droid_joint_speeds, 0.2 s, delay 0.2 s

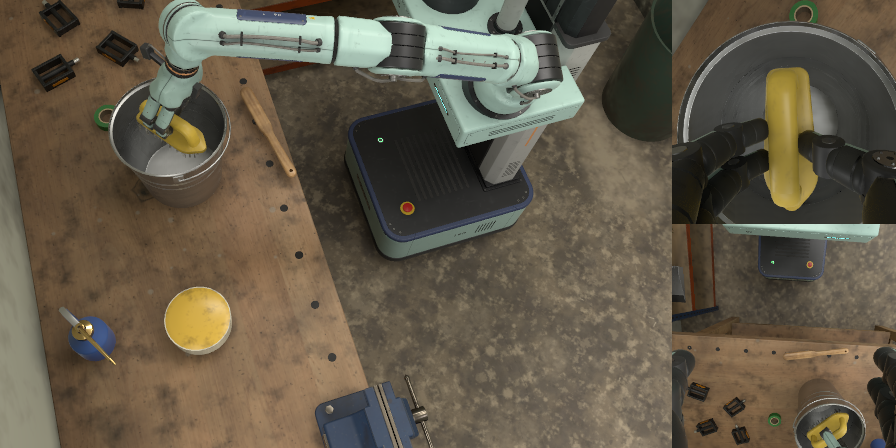R joints -47 25 -6 49 -88 163 -128, 449 -38 544, 0 0 -100, 0 100 0, 152, tips 0 -92 177, 15 90 178, -15 90 178. L joints -7 55 18 38 -62 93 30, 823 138 243, 27 -8 -96, -74 -66 -15, 21, tips 0 22 176, 15 -22 178, -15 -22 178. Torso joints 520. Camera 796 923 1443, -17 -36 -92, -95 31 6

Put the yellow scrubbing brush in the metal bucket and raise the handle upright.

[-0.01, 0.00, 0.00, 0.00, 0.00, 0.00, 0.00, 0.00, 0.000, 0.000, 0.000, 0.000, 0.000, 0.000, 0.000, 0.000, 0.000, 0.11, 0.15, 0.00, 0.18, 0.08, -0.31, 0.18, 0.96, 0.000, 0.000, 0.000, 0.000, 0.000, 0.000, 0.000, 0.000, 0.000, 0.000]
